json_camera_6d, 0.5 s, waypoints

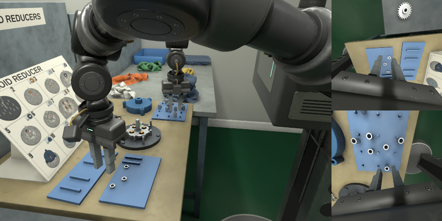R 41 -11 963, 0 90 43, 99 -5 11, 27. L -142 126 523, 0 90 43, -89 -20 42, 26. Base. Camera 1306, 0 -90 -43
{"right": {"position": [0.041, -0.011, 0.963], "rotation": [-0.120, -0.426, 0.897, 0.993, -0.052, 0.108], "gripper": 0.027}, "left": {"position": [-0.142, 0.126, 0.523], "rotation": [-0.463, 0.378, -0.802, -0.886, -0.199, 0.419], "gripper": 0.026}, "base": [0.000, 0.000, 0.000]}

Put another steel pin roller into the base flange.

{"right": {"position": [0.041, -0.001, 0.968], "rotation": [-0.120, -0.426, 0.897, 0.993, -0.052, 0.108], "gripper": 0.024}, "left": {"position": [-0.142, 0.126, 0.523], "rotation": [-0.463, 0.378, -0.802, -0.886, -0.198, 0.419], "gripper": 0.026}, "base": [0.000, 0.000, 0.000]}
